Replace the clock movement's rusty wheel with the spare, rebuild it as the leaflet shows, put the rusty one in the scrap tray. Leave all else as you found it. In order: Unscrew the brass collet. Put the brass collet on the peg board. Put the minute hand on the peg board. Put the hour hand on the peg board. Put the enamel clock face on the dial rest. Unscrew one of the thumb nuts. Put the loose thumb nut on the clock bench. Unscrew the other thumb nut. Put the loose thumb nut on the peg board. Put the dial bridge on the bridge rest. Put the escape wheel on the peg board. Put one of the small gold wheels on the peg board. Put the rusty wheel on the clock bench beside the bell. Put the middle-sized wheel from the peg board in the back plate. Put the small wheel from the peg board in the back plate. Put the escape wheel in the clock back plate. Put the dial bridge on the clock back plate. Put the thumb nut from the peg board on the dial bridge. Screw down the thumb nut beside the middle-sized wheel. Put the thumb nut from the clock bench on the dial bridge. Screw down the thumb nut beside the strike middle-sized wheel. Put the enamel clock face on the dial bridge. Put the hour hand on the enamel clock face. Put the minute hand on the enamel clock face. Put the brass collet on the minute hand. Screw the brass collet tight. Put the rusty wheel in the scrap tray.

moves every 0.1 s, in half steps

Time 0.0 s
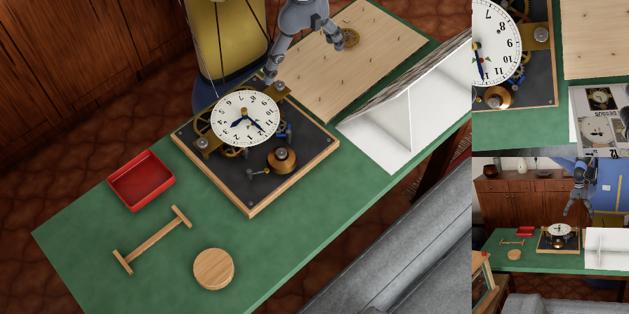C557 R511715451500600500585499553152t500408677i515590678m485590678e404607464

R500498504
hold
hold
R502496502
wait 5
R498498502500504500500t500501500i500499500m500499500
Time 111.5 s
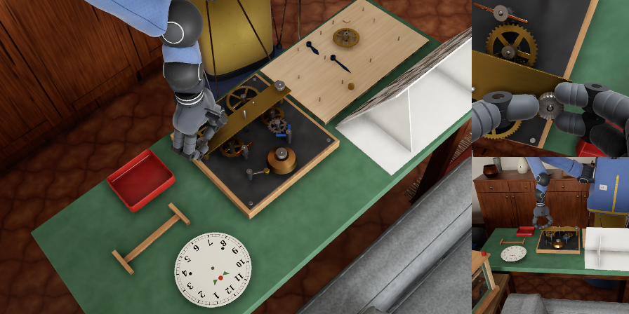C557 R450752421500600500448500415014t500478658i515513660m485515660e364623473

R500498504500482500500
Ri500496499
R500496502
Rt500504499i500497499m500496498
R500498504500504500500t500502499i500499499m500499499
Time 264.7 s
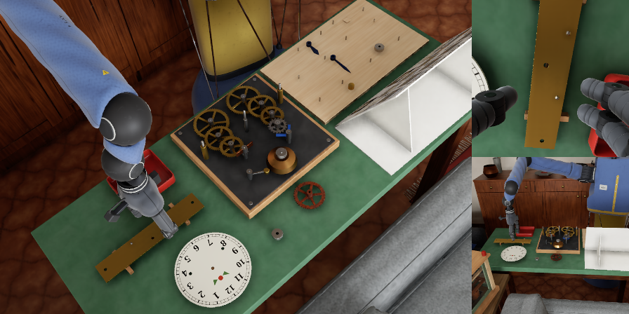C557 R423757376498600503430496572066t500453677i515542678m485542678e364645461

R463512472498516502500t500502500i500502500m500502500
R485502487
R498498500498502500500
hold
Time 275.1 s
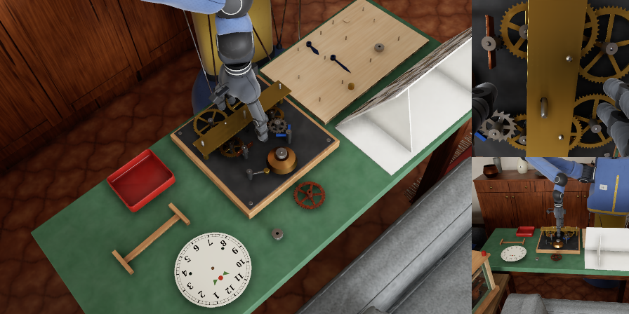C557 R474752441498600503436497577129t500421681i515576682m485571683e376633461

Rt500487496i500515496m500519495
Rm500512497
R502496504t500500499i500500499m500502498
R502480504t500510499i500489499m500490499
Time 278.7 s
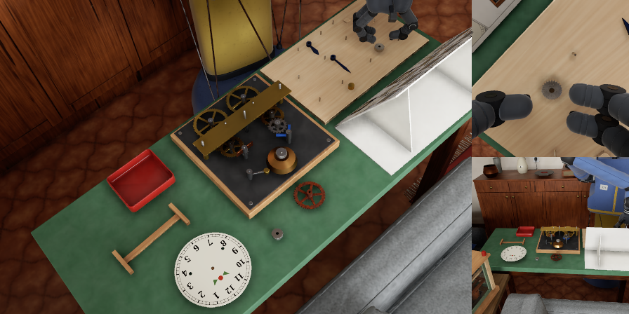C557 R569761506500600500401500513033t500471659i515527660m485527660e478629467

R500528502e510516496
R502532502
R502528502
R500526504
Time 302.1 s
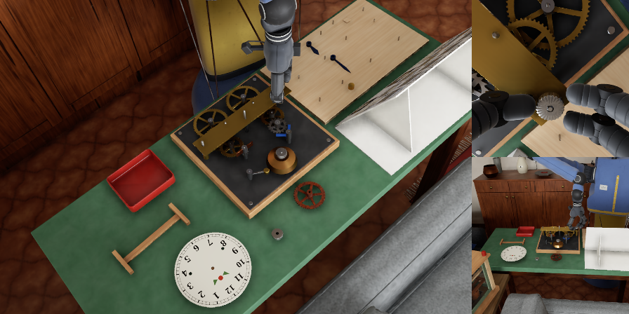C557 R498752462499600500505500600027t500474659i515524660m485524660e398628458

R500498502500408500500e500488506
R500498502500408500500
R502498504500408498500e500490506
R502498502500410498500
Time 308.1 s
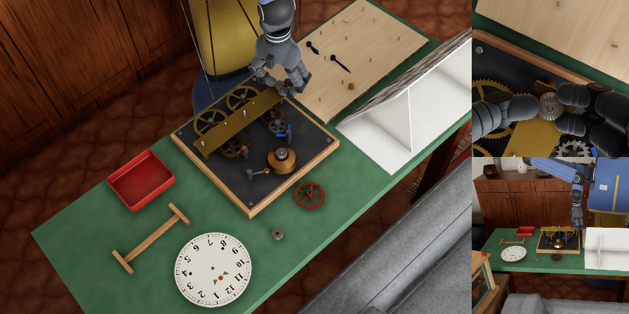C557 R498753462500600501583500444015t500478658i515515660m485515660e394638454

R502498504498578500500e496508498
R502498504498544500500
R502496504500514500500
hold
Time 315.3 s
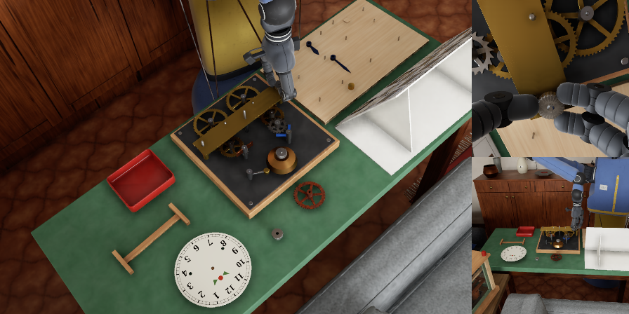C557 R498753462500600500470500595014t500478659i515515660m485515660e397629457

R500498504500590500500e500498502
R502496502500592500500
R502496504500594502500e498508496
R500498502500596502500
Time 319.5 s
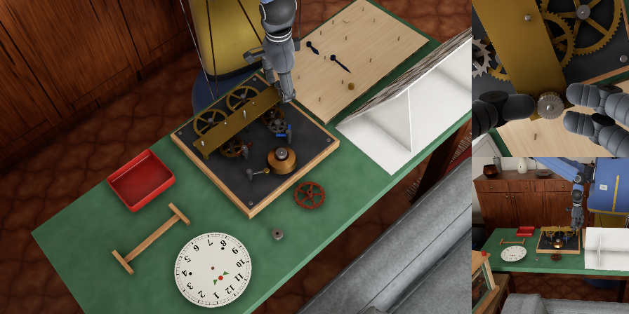C557 R498753462499600500474500597027t500474658i515524660m485524660e398626458

R502496502500406498500e500486508
R500498502500408500500
R502496504500408500500
R500498502500406500500e500492504
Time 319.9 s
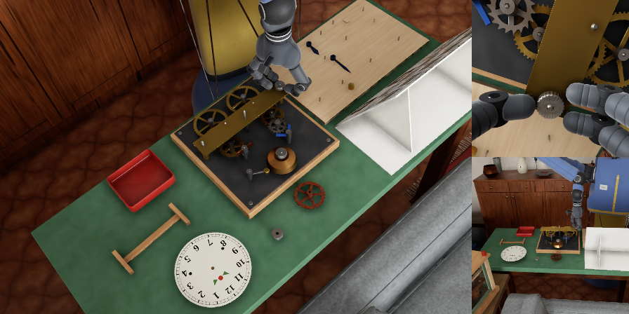C557 R498753462500600500412500547027t500474658i515524660m485524660e399623460

R500498502500406500500
R502496502500408500500e502490506
R502498502500408500500
R500498504500406498500e500488508
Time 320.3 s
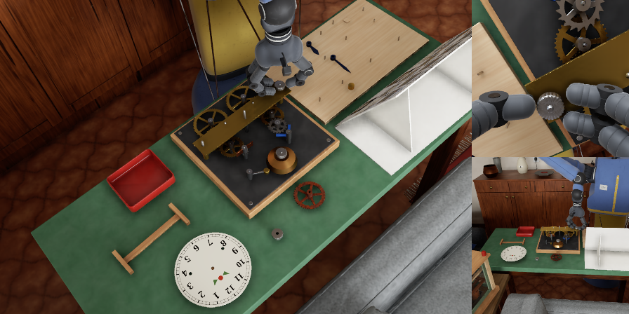C557 R498753462500600500401500486027t500474658i515524660m485524660e400620462

R500496504500406498500
R502496502500406500500
R502498502500408500500e504490506
R502498502500426500500
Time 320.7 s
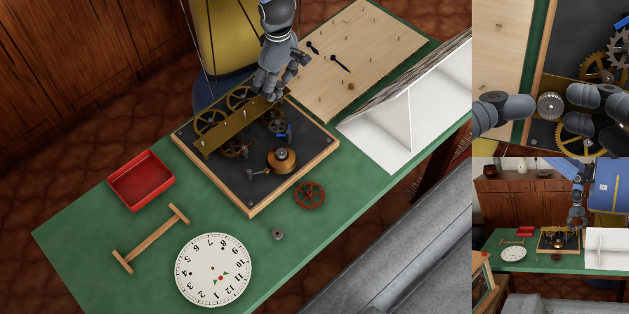C557 R498753462500600500435500424027t500474658i515524660m485524660e401616464

R500496502500462500500
hold
R500498502
hold
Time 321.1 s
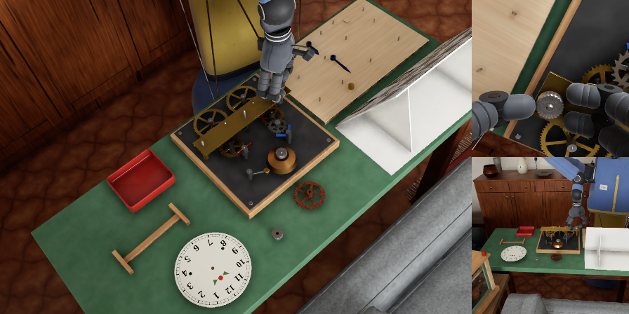C557 R498753462500600500456500410027t500474658i515524660m485524660e401616464

Rt500505500i500495500m500495500
R502498504500504500500e492516492
R502498504500506500500i500495500m500495500e487526485
R502498502500506500500t500498500i500495500m500495500e487528483
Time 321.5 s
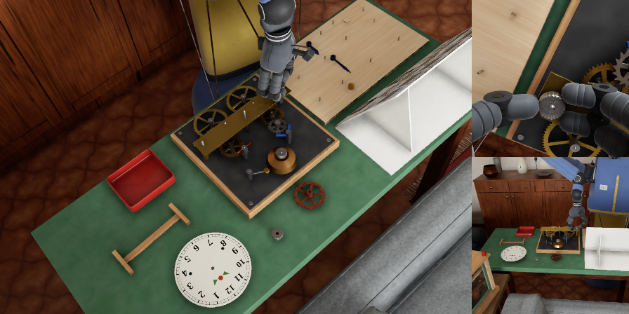C557 R498753462500600500454500411019t500478659i515519660m485519660e400618463

Ri500495500m500495500e491522488
R502498502498504500500i500495500m500495500
R500498502498506500500i500495500m500495500
R500496504500506500500t500502500i500499500m500499500
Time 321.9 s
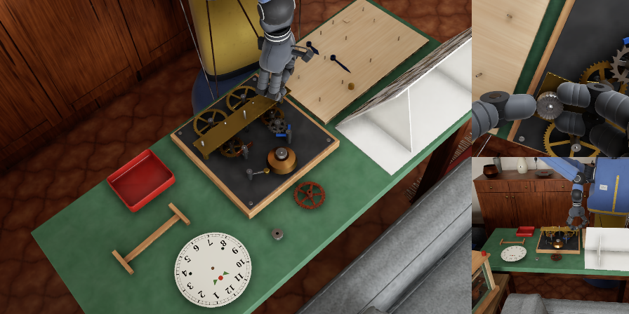C557 R498753462501600500450500413017t500475659i515515661m485515660e399620461

R502498504500522500500t500505499i500499499m500499499
R502498504500558500500t500507498i500497498m500497498
R502498504500584500500t500506497i500496497m500496497e494516492
R502498502500592500500t500506497i500494497m500494497
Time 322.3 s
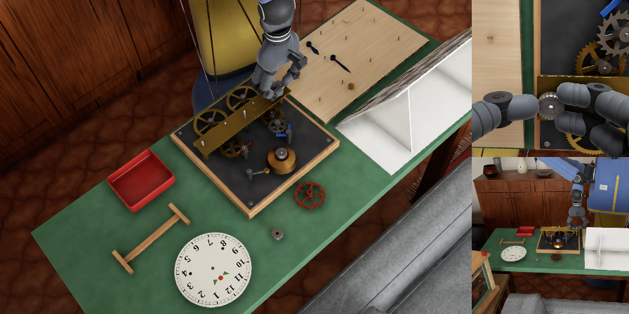C557 R498753462501600500416500446015t500478658i515515660m485515660e398622460

R500496502500594502500
R500496502500594502500i500495498e496516492
R502496504498592500500
R502496504498592500500e494514494
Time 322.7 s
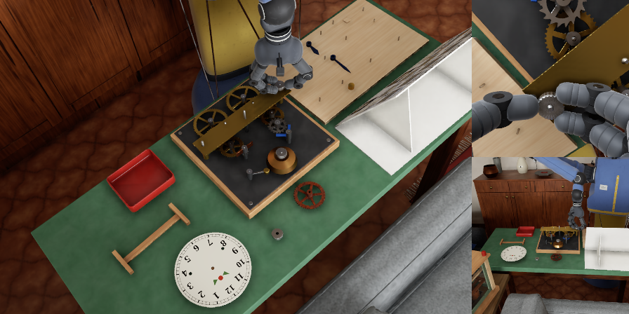C557 R498753462500600500401500514014t500478658i515514660m485515660e397626459

R502496504500594500500
R502496504500594500500e496516492
R502498504500594500500
R502496504500592502500e498514494
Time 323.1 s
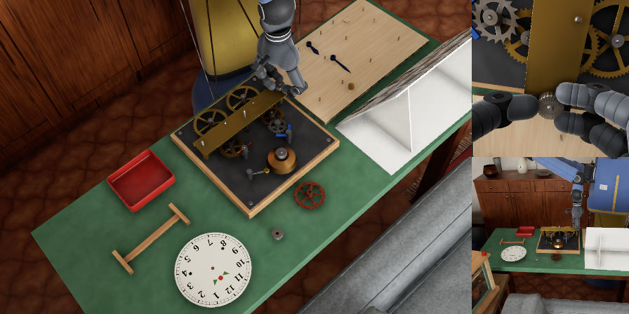C557 R498753462500600500436500576014t500478658i515514660m485515660e396629457

R502496502500590502500e502496502
R502496504500590500500e500496502
R502496504498592500500
R502498502500592500500e494516494
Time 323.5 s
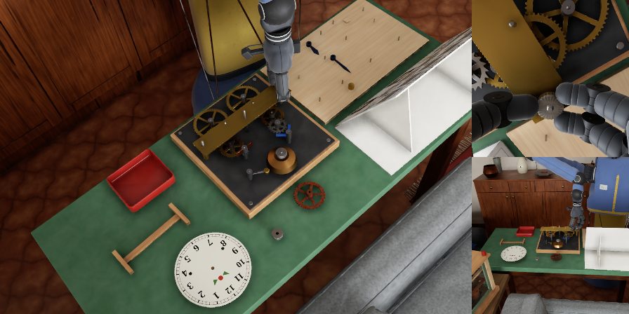C557 R498753462500600500500500600014t500478658i515514660m485515660e397629457

R502496502500592500500
R502496502500594502500
R502496502500594502500e496518492
R502496502500592500500e494512496
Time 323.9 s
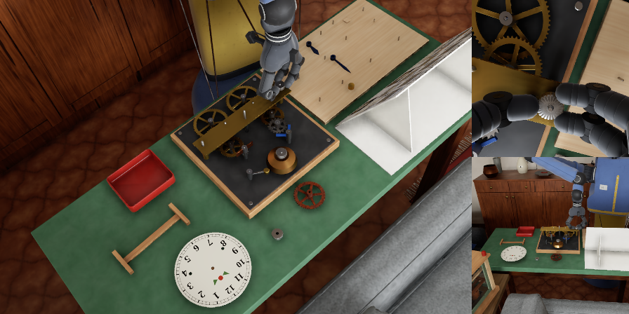C557 R498753462500600500559500581014t500478658i515514660m485515660e396632456

R502496502500592500500
R502496502500594500500e494514496
R502496502500594500500
R502496502500594502500
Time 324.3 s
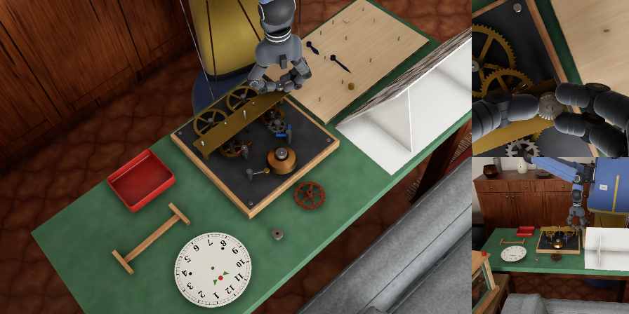C557 R498753462500600501599500513014t500478659i515514660m485515660e395634455

R502498502500594502500e496514494
R502496502498594500500
R500496502498594500500
R500496502500592500500e494514496
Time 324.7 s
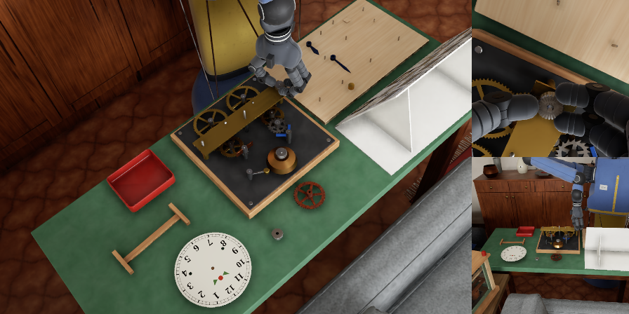C557 R498753462500600500583500444014t500477659i515514660m485515660e394638454

R502496504500592500500
R502498504500566500500
R500498502500526500500t500506497i500498499
R500498502500506500500
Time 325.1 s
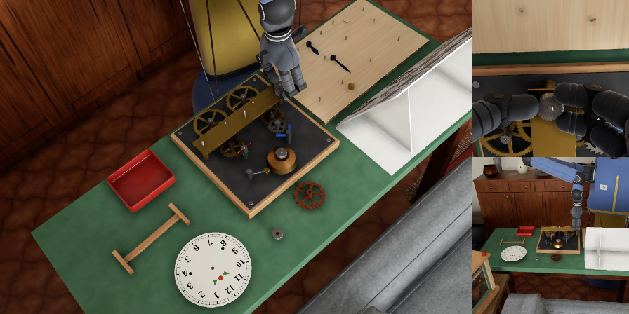C557 R498753462501600500556500417014t500478658i515512659m485516660e394639453

R500498502500498500500
hold
hold
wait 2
Rt500504499i500499500m500495498
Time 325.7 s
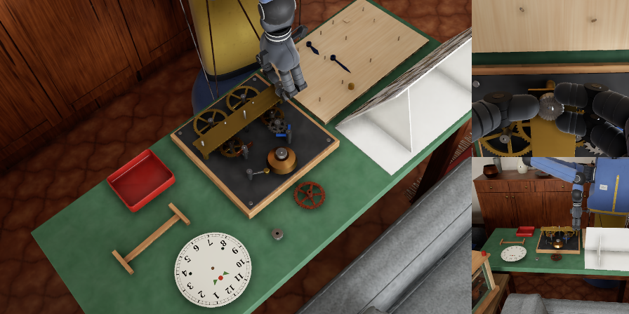C557 R498753462501600500558500418014t500478658i515513659m485516660e394639453

Rt500501500i500499500m500499500e498490504
R500496502t500499500i500501500m500501500
Rt500497500i500503500m500503500
Rt500496499i500504499m500504499
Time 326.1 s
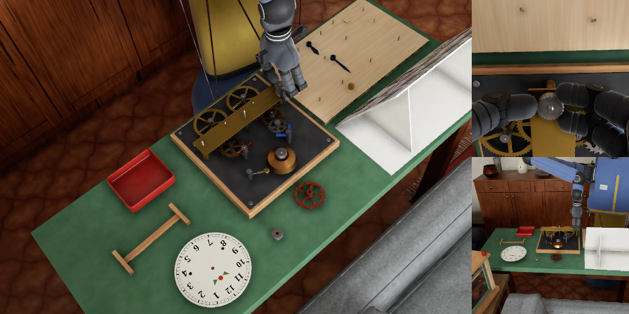C557 R498752462501600500558500418018t500476659i515515660m485518661e394637454

Rt500494500i500509499m500507499
Rt500494500i500514500m500509500
Rt500498500m500507500
Ri500506501
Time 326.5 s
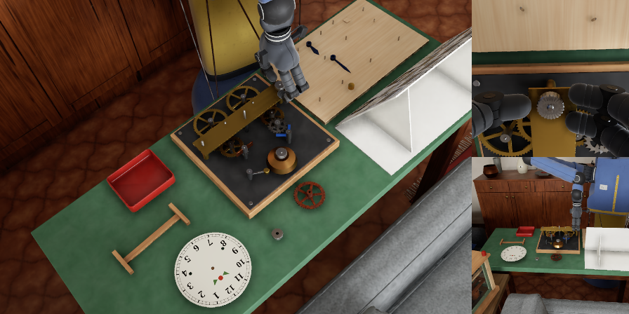C557 R498752462501600500557500418034t500470658i515527660m485527660e394637454

Rm500501500
hold
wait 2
R502482504e501470514
R502468502500500502500e505446524
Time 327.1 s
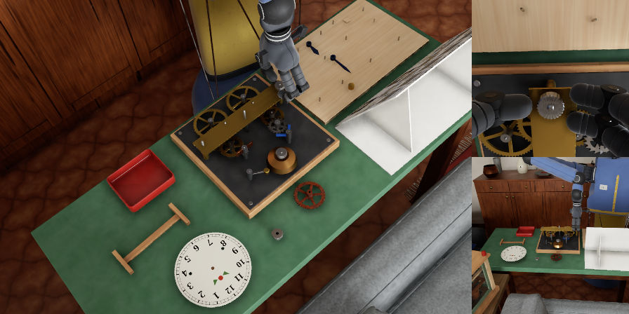C557 R498751462501600500557500418034t500471658i515527660m485527660e395634455

R502460498e499456522
R500464490500496500500e491478514
R497478474500474500500e490492506
R498492458500448500500e490516494
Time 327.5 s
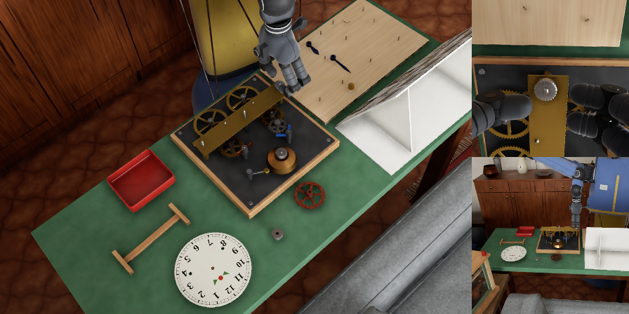C557 R498745459500600500564500423034t500471658i515527660m485527660e394627458

R498500450500432500500e492520492
R498504446500424500500e498508496
R498502446498422500500e502500500
R498502446498422500500e504500500
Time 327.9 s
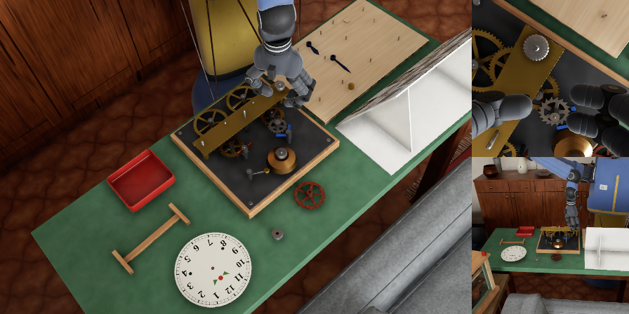C557 R497746446500600501595500469034t500471658i515527660m485527660e394629458

R496504446498422500500e504498500
R494504446498422500500e506496500
R496504444498422500500e510498498
R498504444498422500500e512496499
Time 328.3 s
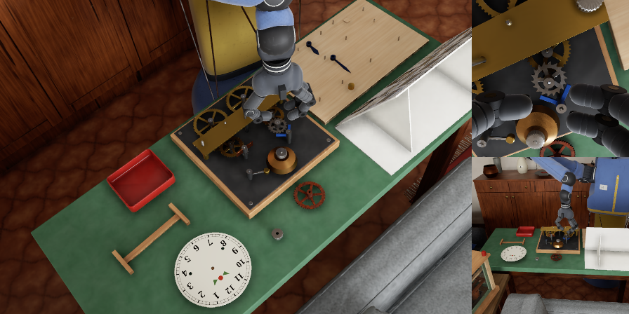C557 R496747434500600501596500529034t500471658i515527660m485527660e396628458

R497504442498420500500e514494501
R497502442498418500500e518494501
R496502444498418500500e520494499
R497502442498420500500e522492499
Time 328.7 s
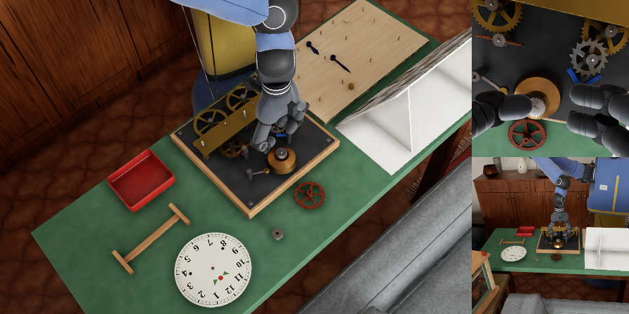C557 R495749422500600501567500574034t500471658i515527660m485527660e399625458

R497504442498420500500e526494499
R496506444498418500500e528494499
R499508442498418500500e532494497
R499510440498416500500e536498496
